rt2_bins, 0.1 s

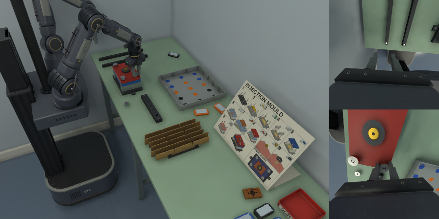R 469 -92 113, 0 0 -100, 95 32 0, 25. L 332 328 156, 0 0 -100, 1 -100 0, 37. Base. Camera 66 -1402 1058, 30 68 -67, 91 -41 0

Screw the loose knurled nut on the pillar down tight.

0 128 128 128 128 128 86 255 128 128 128 128 128 128 169 128 128 128
